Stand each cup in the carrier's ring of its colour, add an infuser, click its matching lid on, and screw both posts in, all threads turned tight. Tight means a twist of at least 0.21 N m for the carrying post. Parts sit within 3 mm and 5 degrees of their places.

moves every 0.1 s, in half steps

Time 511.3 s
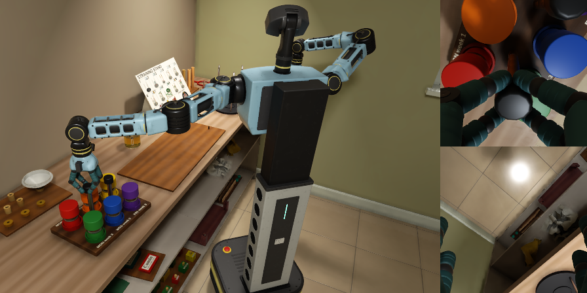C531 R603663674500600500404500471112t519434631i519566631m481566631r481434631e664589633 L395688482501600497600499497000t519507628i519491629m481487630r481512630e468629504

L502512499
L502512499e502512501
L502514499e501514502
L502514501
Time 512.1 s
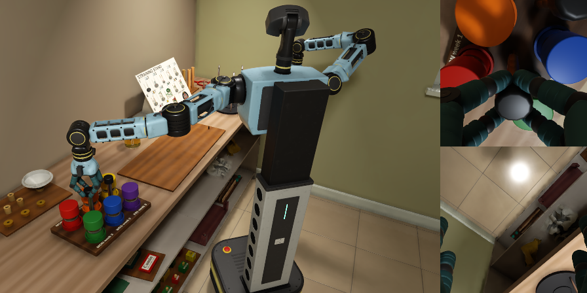C531 R603663674500600500404500471112t519434631i519566631m481566631r481434631e664589633 L395692482500600497600500497000t519507628i519491629m481487630r481512631e468632504

L500498500
L501498502
hold
hold
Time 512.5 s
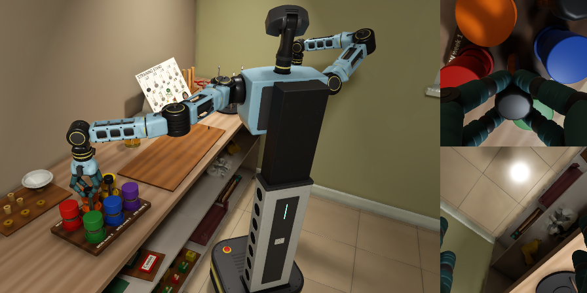C531 R603663674500600500404500471112t519434631i519566631m481566631r481434631e664589633 L395692482501600497600499497000t519507628i519491629m481487630r481512631e468631504

hold
hold
L500500500502516501500
L499500498506536500500
L499502498506576500500
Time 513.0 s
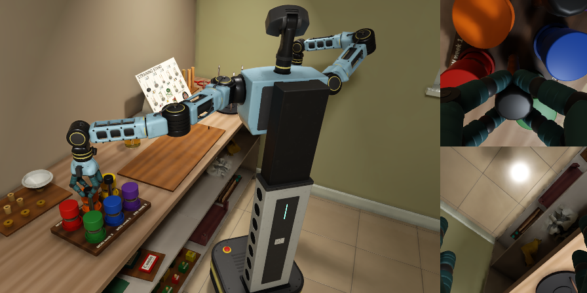C531 R603663674500600500404500471112t519434631i519566631m481566631r481434631e664589633 L395692482500600498599500487000t520507628i519491629m481487629r481512631e468631504

L499502498504610499500
L499502498502636499500
L500502500502648499500e498506501
L500502500502652499500
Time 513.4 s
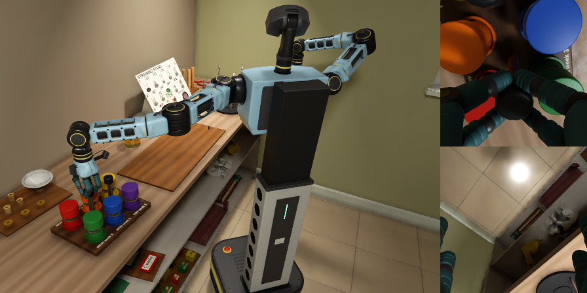C531 R603664674500600500404500471112t519434631i519566631m481566631r481434631e664589633 L395692482499600499568500426000t520507628i519491629m481488629r481513631e468631504

L498502501501654498500
L498502501499654498500
L498502501499656498500
L498502501499656498500
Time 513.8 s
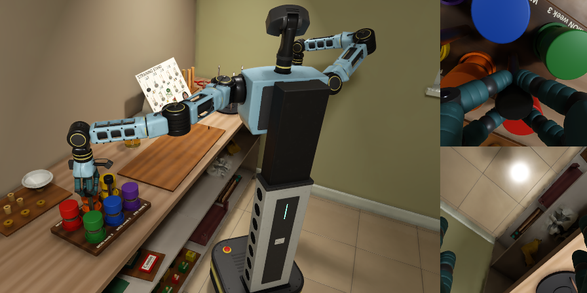C531 R603664674500600500404500471112t519434631i519566631m481566631r481434631e664589633 L395692481499600499492499400000t520507628i519491629m481488629r481512630e468631504

L498502501499656498500e496502501
L498502501499654498500
L498502501499654498500
L498502501499654498500
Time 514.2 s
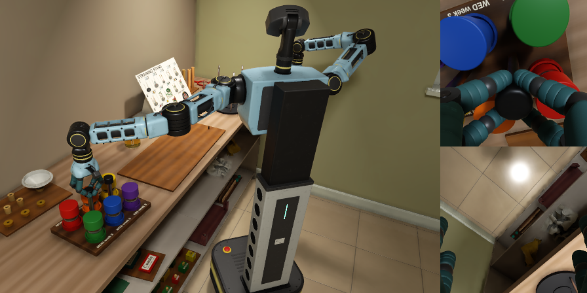C531 R603663674500600500404500471112t519434631i519566631m481566631r481434631e664589633 L395693481499600500421499438000t520507628i519491629m481488629r481512630e468631504

L499502502499656498500
L499502502499656498500e499504502
L499502502499656498500
L499502502499654498500
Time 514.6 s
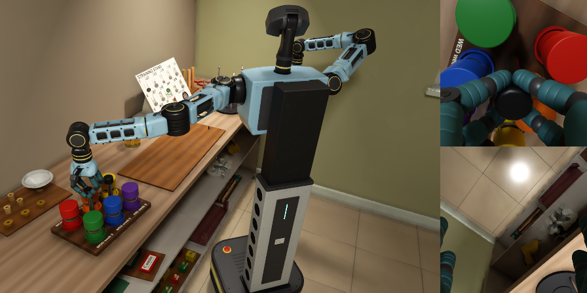C531 R603663674500600500404500471112t519434631i519566631m481566631r481434631e664589633 L395693481500600500401500516000t520507628i519491629m481488629r481512630e468631504

L499502502500654500500
L501502502498654501500
L501502502498654501500e501506498
L501502502498656501500
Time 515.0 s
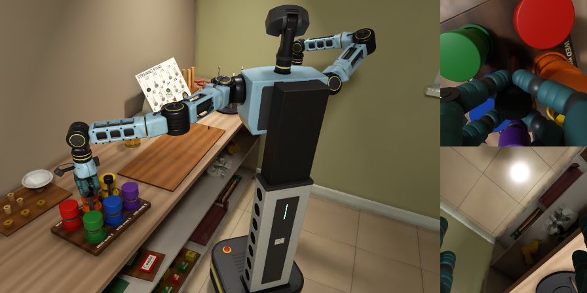C531 R603663674500600500404500471112t519434631i519566631m481566631r481434631e664589633 L395693481500600500445500583000t520507628i519491629m481488629r481512630e468631504

L501502502500656500500
L501502502500656500500
L501502502500654500500
L501502502498654501500
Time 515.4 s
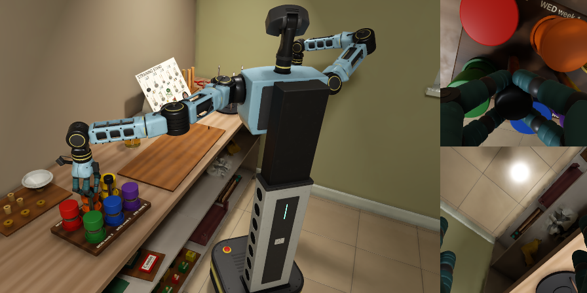C531 R603663674500600500404500471112t519434631i519566631m481566631r481434631e664589633 L395693481500600500524500597000t520507628i519491629m481487629r481512630e467631504

L501502502498654501500e501506498
L500502500500656500500
L502502499500646500500
L502502499500608500500
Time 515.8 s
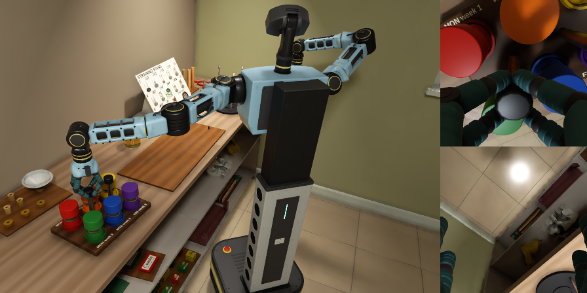C531 R603663674500600500404500471112t519434631i519566631m481566631r481434631e664589633 L395693482500600500587500550000t520507628i519491629m481488629r481512630e468631504

hold
hold
hold
hold
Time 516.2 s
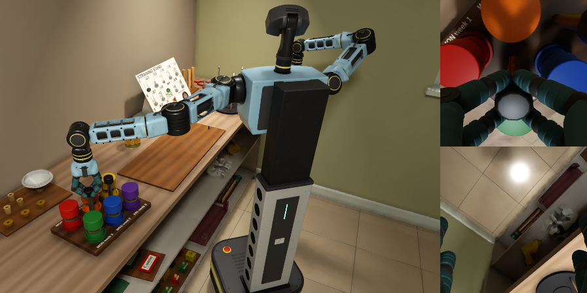C531 R603664674500600500404500471112t519434631i519566631m481566631r481434631e664589633 L395693482500600499594501533000t520507628i519491629m481488629r481512630e468631504

hold
L500496500500490500500m500516493
L501492498500474500500t499498499i500509495m500511495r500487494
L501492498500438500500t499507502i500498500m500501500r500499499
L501492498501402502500t499513503i500490502m500493502r500507501
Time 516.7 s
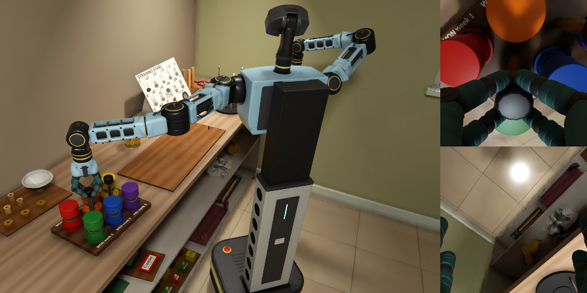C531 R603663674500600500404500471112t519434631i519566631m481566631r481434631e664589633 L395693481500600499590500544002t520509629i519491629m481487630r481514631e468631504

L502492499501374502500t499513503i500488502m500492502r500507501
L504496501501360502500t499510501i500489501m500492501r500507500
L502498501501356502500t500504500i500495501m500496500r500504500e502506499
L502500499501354502500t499500500i500499500m500499500r500501500
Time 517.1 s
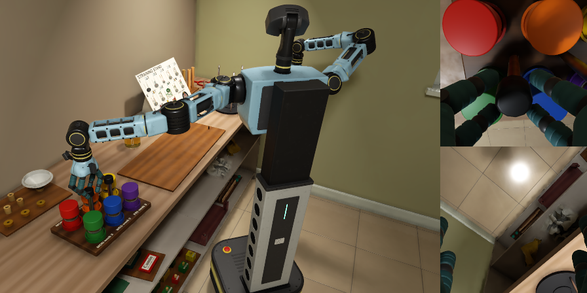C531 R603663674500600500404500471112t519434631i519566631m481566631r481434631e664589633 L395692481500600500541500591027t519522631i519479631m481479631r481521631e468630504

L502500499501354502500t500499500
L502498499500354500500t500499500r500499500
L502498499500354500500
L502498499500354500500t500499500
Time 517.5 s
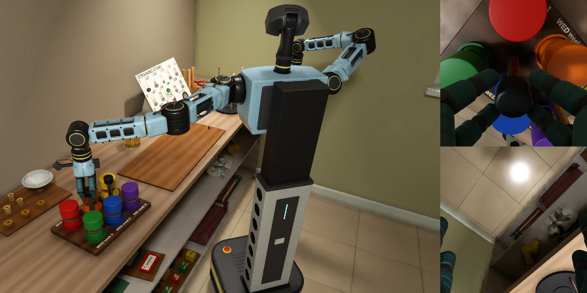C531 R603663674500600500404500471112t519434631i519566631m481566631r481434631e664589633 L395692481500600500464500593026t518521631i519479631m481479631r481521631e468630504

L502498499501354502500
L502498499499354502500e503504497
L502498499498354501500
L502498501500354500500
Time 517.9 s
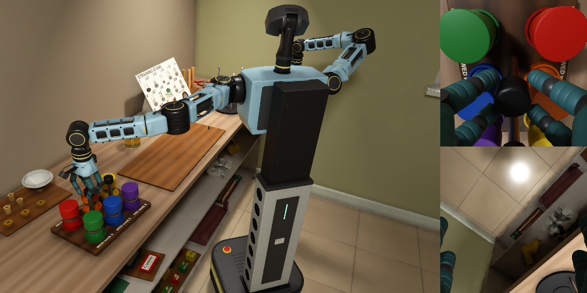C531 R603663674500600500404500471112t519434631i519566631m481566631r481434631e664589633 L395692481500600499409500541025t518520631i519479631m481479631r481521631e468630504

L502498501501354502500
L502498501501354502500
L502500499501354502500
L502500499500354500500e497504503
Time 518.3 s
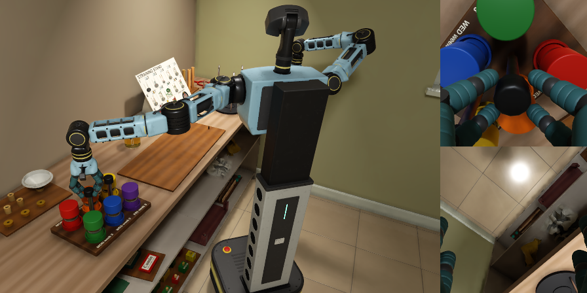C531 R603663674500600500404500471112t519434631i519566631m481566631r481434631e664589633 L395692481499600500407499464025t518520631i519479631m481479631r481521631e468630504

L502500499500354500500
L502498501500354500500
L502498499501354502500
L502498499501354502500
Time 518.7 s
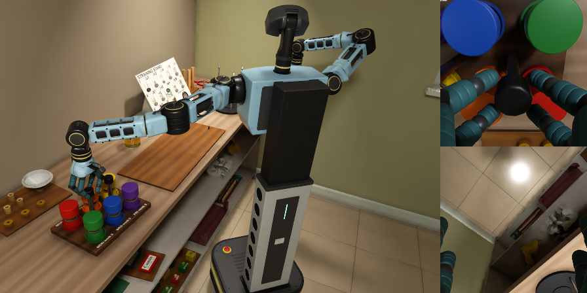C531 R603663674500600500404500471112t519434631i519566631m481566631r481434631e664589633 L395692481500600499459499409025t518520631i519479631m481479631r481521631e468630504

L502498499501354502500e500504500
L502498499501354502500
L502498501501354502500
L502498501500354500500
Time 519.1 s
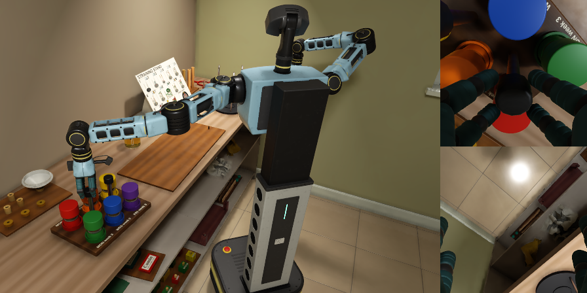C531 R603663674500600500404500471112t519434631i519566631m481566631r481434631e664589633 L395692481499600499536500407025t518520631i519479631m481479631r481521631e468630504

L502498499500354500500
L502498499500354500500e497504503
L502500499501354502500
L502500501501360502500
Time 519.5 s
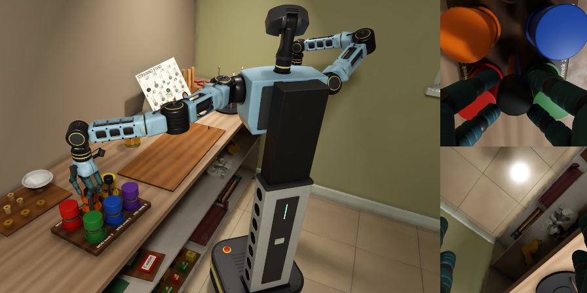C531 R603664674500600500404500471112t519434631i519566631m481566631r481434631e664589633 L395692481500600499587500450025t518520631i519479631m481479631r481521631e468630504

L502498499501396502500
hold
L502498499
hold
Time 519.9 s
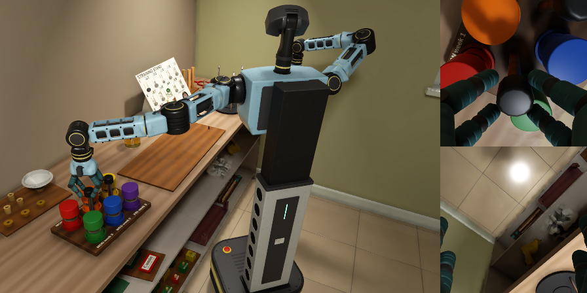C531 R603663674500600500404500471112t519434631i519566631m481566631r481434631e664589633 L395692481500600500600500503025t518520631i519479631m481479631r481521631e468630504

hold
hold
L504498499500502500500t500495500i500505500m500505500r500495500
L504498501500506500500
L504498501500510500500t500495500i500505500m500505500r500495500
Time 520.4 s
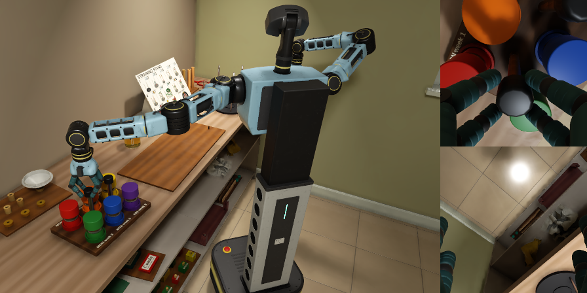C531 R603663674500600500404500471112t519434631i519566631m481566631r481434631e664589633 L395692481500600500600500503018t518517631i519482631m481483631r481517631e468630504

L504498501500514500500t500495500i500505500m500505500r500495500
L502498499500526500500t500495500i500505500m500505500r500495500
L502498499500544500500t500499500i500505500m500501500r500499500
L502500499500578500500t500497498i500505498m500506498r500495498
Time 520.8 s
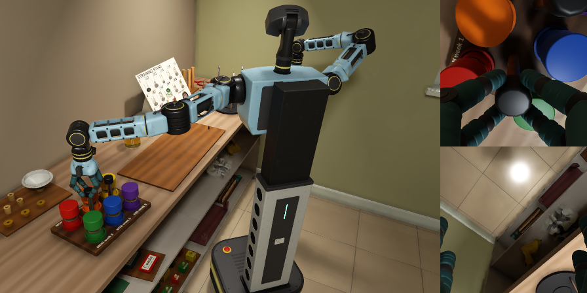C531 R603663674500600500404500471112t519434631i519566631m481566631r481434631e664589633 L395692481500600500600500494011t519513632i519486631m481486632r481514632e468630504

L502500499500610500500t500492496i500512494m500513494r500487494
L502500499500634500500t500487494i500518490m500520490r500479490e502504499
L502498499499646498500i500518491
L502496499499650498500
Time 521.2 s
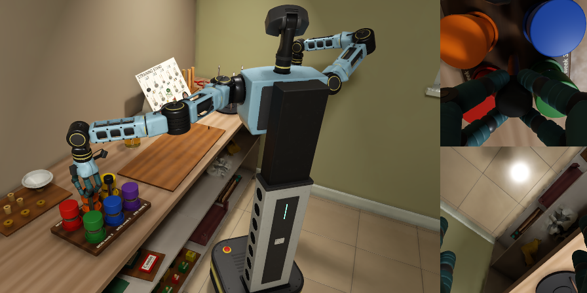C531 R603663674500600500404500471112t519434631i519566631m481566631r481434631e664589633 L395692481499600500581500441006t519511630i519489630m481489630r481512630e468630504

L502496499499652498500
L502496499500652500500e502502499
L502496499500654500500m500517492
L502496499500654500500
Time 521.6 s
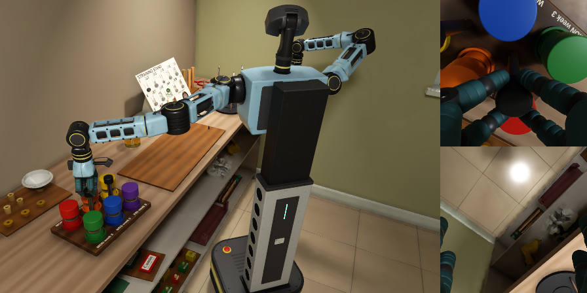C531 R603664674500600500404500471112t519434631i519566631m481566631r481434631e664589633 L395692481500600500503500400006t520510630i519489630m481490630r481511630e468630504

L502496499499652498500
L502496499499652498500
L502496499500652500500e500504500
L502496499500652500500
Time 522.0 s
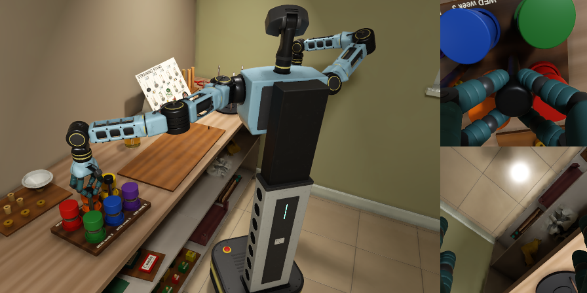C531 R603663674500600500404500471112t519434631i519566631m481566631r481434631e664589633 L395692481500600500429500430006t520510630i519488630m481490630r481510630e468630504

L502498499500652500500
L502496499500652500500
L502496499500654500500
L502496499500654500500i501519491r501483492e502502499
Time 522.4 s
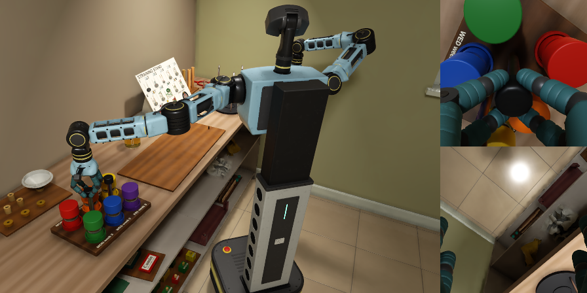C531 R603663674500600500404500471112t519434631i519566631m481566631r481434631e664589633 L395692481500600500400500504006t520510630i519488630m481490630r481510630e468630504

L502498499500652500500
L502498499500652500500
L502496499500652500500
L502496499500652500500
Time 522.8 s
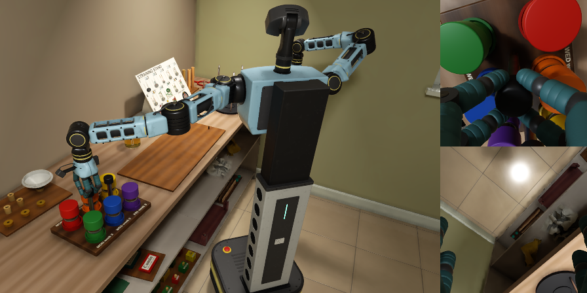C531 R603663674500600500404500471112t519434631i519566631m481566631r481434631e664589633 L395692481500600500435500576006t520510630i519488630m481490630r481510630e468630504

L500496500500652500500t498490496i501519491m501515493r501483492e498502501
L500498500500652500500
L502498499500654500500i501519491m501516493r501483492
L502498499500654500500i501519490m501516492r501483491
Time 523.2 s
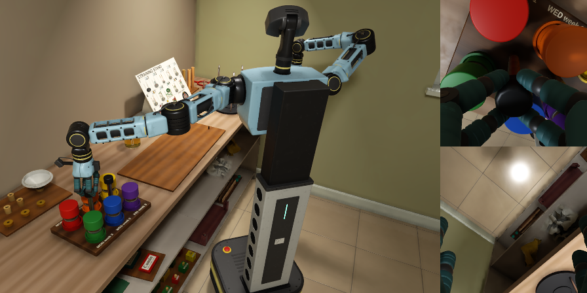C531 R603663674500600500404500471112t519434631i519566631m481566631r481434631e664590632 L395692481500600500510500599006t520510630i519488630m481490630r481510630e468630504

L502498499500654500500i501519490m501516492r501483491
L502498501500652500500i501519490m501515492r501483491e498504499
L502498501500644500500i501519491m501515493r501483492
L502496501500606500500i501519491m501515493r501483492
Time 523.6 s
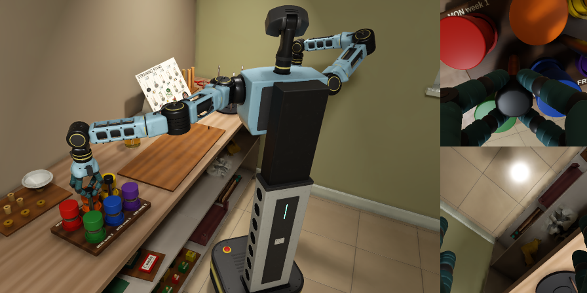C531 R603663674500600500404500471112t519434631i519566631m481566631r481434631e664590633 L395692481499600500580500561006t520510630i519488630m481490630r481510630e468630504

L502496501500562500500i501519491m501515493r501483492
Li502519490m502516492r502483491
Li502519490m502516492r502483491
Li502519490m502515492r502483491
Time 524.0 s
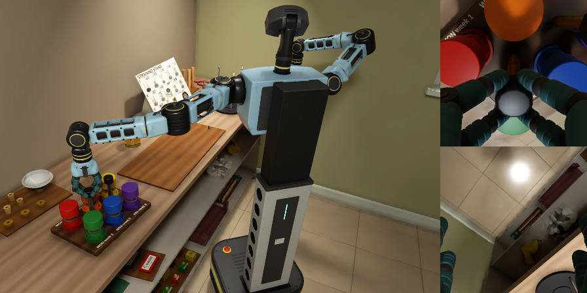C531 R603663674500600500404500471112t519434631i519566631m481566631r481434631e664590633 L395692481500600500593500537006t520510630i519488630m481490630r481510630e468630504

Li502519490m502515492r502483491
Lt499492497i501515493m501512495r501487494
L502496501498490501500t500497499i500505498m500504498r500496498
L502496501498474501500t500501500i500499500m500499500r500501500
L502498501500436500500t500503500i500497500m500497500r500503500
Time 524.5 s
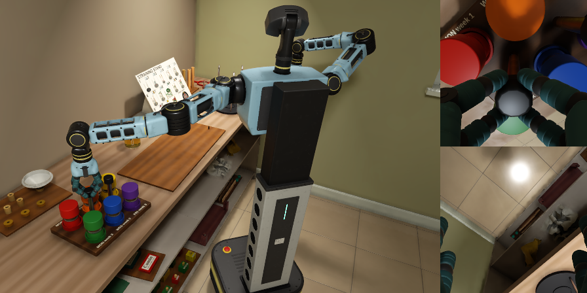C531 R603663674500600500404500471112t519434631i519566631m481566631r481434631e664590633 L395692481499600500591501541008t520511630i519487630m481489630r481512630e468630504

L502498501500396500500t499505500i500495500m500496500r500505500
L502498501500366500500t499508500i500493500m500493500r500507500e499506502
L502498499501352502500t499507500i500492500m500493500r500508500
L502498499501346502500t499504501i500497501r500505501
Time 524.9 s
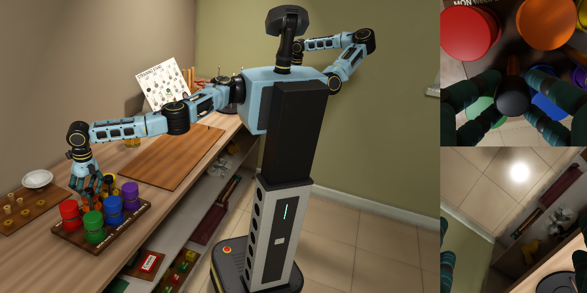C531 R603663674500600500404500471112t519434631i519566631m481566631r481434631e664589633 L395692482500600500551500586023t519519630i519480630m481482631r481519630e468630504

L502498499501346502500m500498501r500502501
L502498499501344502500
L502498499500344500500
L502498499500344500500e502502501
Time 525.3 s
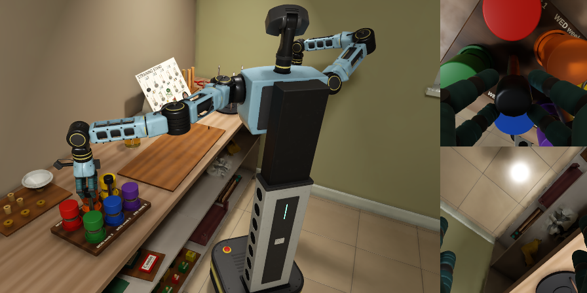C531 R603664674500600500404500471112t519434631i519566631m481566631r481434631e664589633 L395692481499600500471500596025t518520631i519479631m481479631r481521631e468630504

L502498499500344500500
L502498501498344501500
L502498501498344501500
L502498501499344502500
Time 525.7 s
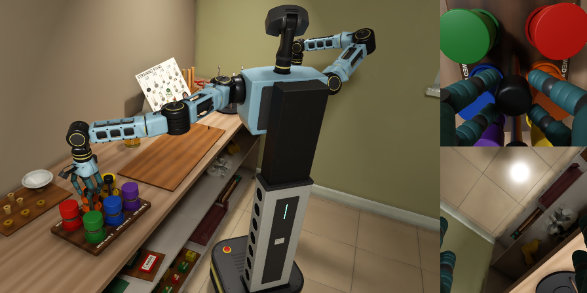C531 R603663674500600500404500471112t519434631i519566631m481566631r481434631e664589633 L395692481500600500409500542025t518520631i519480631m481479632r481521631e468630504

L502500499501344502500e502504499
L502500499501344502500
L500498500501344502500
L502498499500346500500
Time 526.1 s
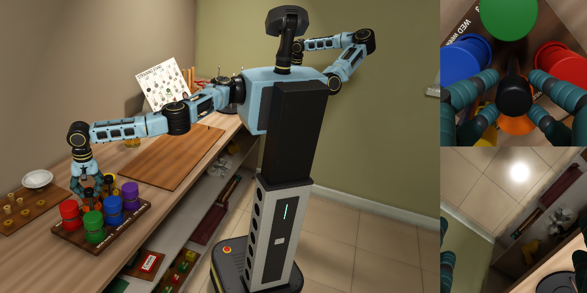C531 R603663674500600500404500471112t519434631i519566631m481566631r481434631e664590633 L395692481499600500408499461025t518520631i519480631m481479632r481521631e468630504

L502498499500344500500e499502502
L502498501501344502500
L502498501501344502500
L502498499501344502500
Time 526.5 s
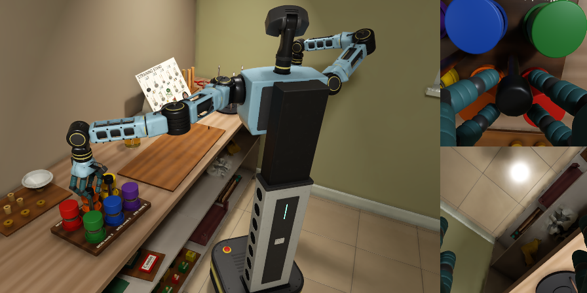C531 R603663674500600500404500471112t519434631i519566631m481566631r481434631e664590633 L395692481499600499467499406025t518520631i519480631m481479632r481521631e468630504

L502498499501344502500
L502498499501344502500e500504500
L502498499501344502500
L502500501501344502500
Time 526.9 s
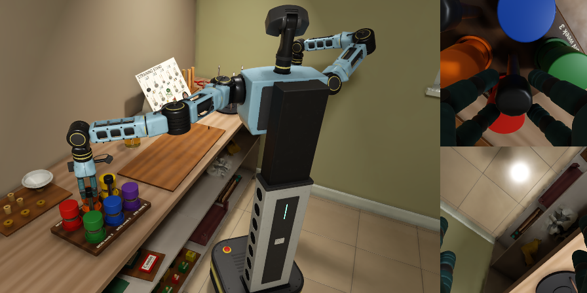C531 R603663674500600500404500471112t519434631i519566631m481566631r481434631e664589633 L395692481499600499548500412025t518520631i519480631m481479632r481521631e468630504

L502500501500344500500
L502498501500346500500
L502498499501352502500e500500500
L502498499501392502500
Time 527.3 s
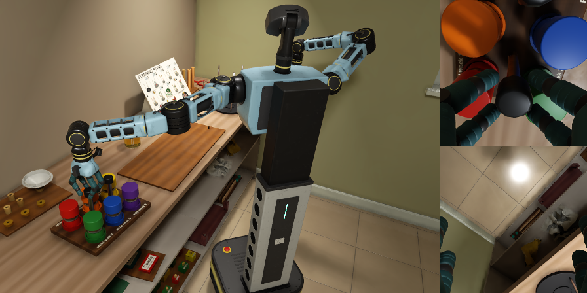C531 R603664674500600500404500471112t519434631i519566631m481566631r481434631e664589633 L395692482500600499597500476025t518520631i519480631m481479632r481521631e468630504

L502498499501436502500
L502498499
hold
hold
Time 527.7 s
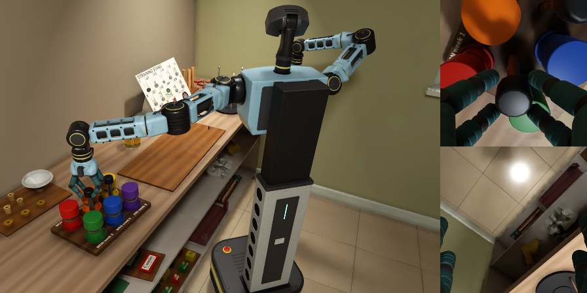C531 R603663674500600500404500471112t519434631i519566631m481566631r481434631e664589633 L395692481500600499600500504025t518520631i519480631m481479632r481521631e468630504

hold
L502498499500502500500t500495500i500506500m500506500r500495500
L502498499500506500500
L502498499500510500500t500495500i500506500m500506500r500495500
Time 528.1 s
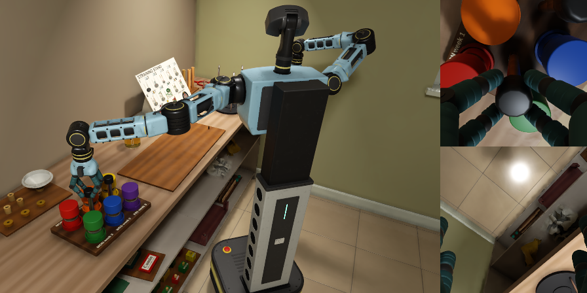C531 R603663674500600500404500471112t519434631i519566631m481566631r481434631e664589633 L395692481500600499600500503017t518517631i519483631m481483632r481517631e468630504

L502498499500514500500t500495500i500506500m500506500r500495500
L502498499500526500500t500495500i500506500m500506500r500495500
L502500499500544500500t500499499i500502499m500503499r500498499
L502500499500578500500t500494497i500509495m500510495r500491496
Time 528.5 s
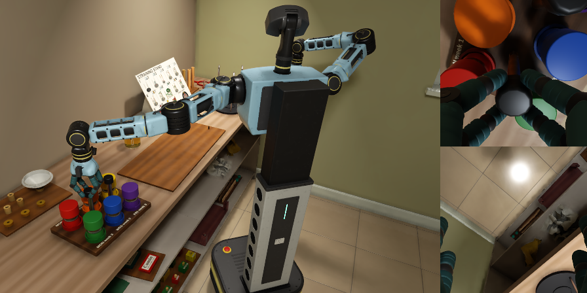C531 R603663674500600500404500471112t519434631i519566631m481566631r481434631e664589633 L395692481500600499599500487011t519513631i519487632m481487632r481514631e468630504

L502500499500610500500t500490495i500517492m500517492r500484493
L502498499500636500500t500489495i500518491m500517491r500483492e502506499
L504498501499646498500t500488495i500519491m500518491r500482491
L504498501499652498500t499488495m500518491r500482491
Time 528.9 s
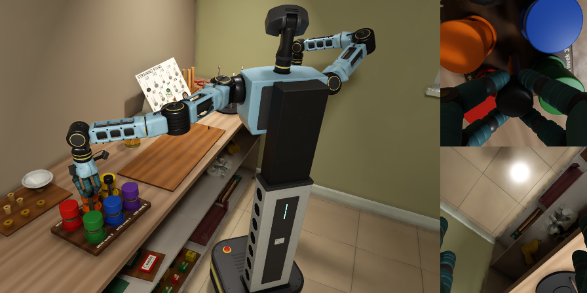C531 R603663674500600500404500471112t519434631i519566631m481566631r481434631e664589633 L395692481499600500568500426006t520511630i519489630m481490630r481512630e468630504

L504496499499652498500
L504496499499652498500i500519490
L502496499500652500500e500502500
L502496499500654500500
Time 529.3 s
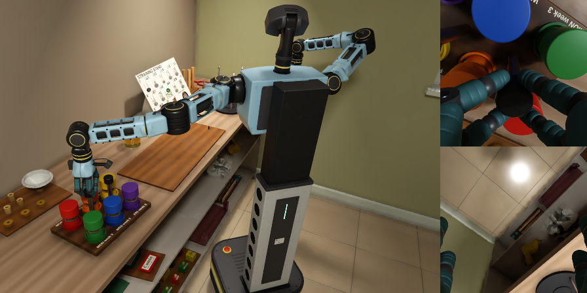C531 R603664674500600500404500471112t519434631i519566631m481566631r481434631e664589633 L395693481500600500493500400006t519511630i519489630m481490630r481512630e468630504

L502496499500654500500
L502496499499654498500
L502496499499652498500
L502496499500652500500e498502501
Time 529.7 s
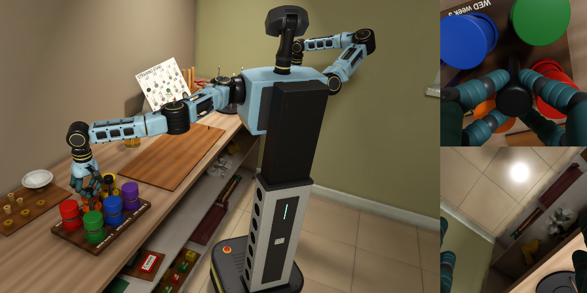C531 R603663674500600500404500471112t519434631i519566631m481566631r481434631e664590632 L395693481500600500422500438006t519511630i519489630m481490630r481511630e468630504

L502496499500652500500
L502496499500652500500
L502496499500654500500
L502496499500654500500e500500500
